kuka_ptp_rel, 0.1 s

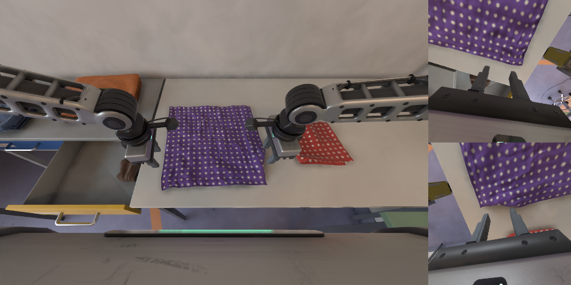R joints 88 51 -109 128 74 -74 -15, 332 -173 917, 4 0 -100, 100 9 4, 43. L joints 101 49 -125 131 75 -65 -1, 319 182 916, 4 0 -100, -99 -10 -4, 43. Torso joints 466. Base. Head 0 57. Camera 110 0 1326, 54 0 -84, 0 -100 0

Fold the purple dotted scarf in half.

R: PTP_REL {A1 -1.30, A2 -0.19, A3 -0.89, A4 0.68, A5 -1.79, A6 0.43, A7 1.85}
R: GRIP(40.1)
L: PTP_REL {A1 -2.93, A2 0.09, A3 0.69, A4 0.71, A5 -2.86, A6 -0.60, A7 1.36}
L: GRIP(40.2)
